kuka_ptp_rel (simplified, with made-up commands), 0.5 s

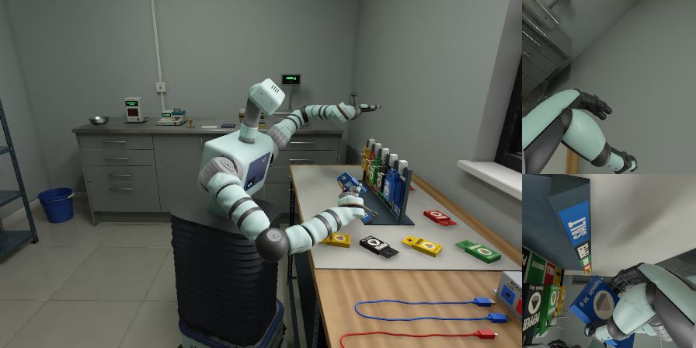R joints 69 41 -48 97 -58 56 -42, 502 73 112, 17 92 35, -64 37 -67, 51, tips 13 7 104, 18 70 105, 3 71 105. L joints 147 111 -114 125 67 -126 -130, 501 520 359, 90 42 10, 39 -90 18, 66, tips 13 0 104, 18 -78 105, 4 -78 105. Torso joints 142. Base. Camera 650 -1030 538, -41 85 -33, 90 43 0

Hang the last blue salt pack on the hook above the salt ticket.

R: PTP_REL {A1 -4.38, A2 1.43, A3 1.11, A4 7.89, A5 3.69, A6 -20.11, A7 22.11}
R: GRIP(36.1)
L: GRIP(66.1)
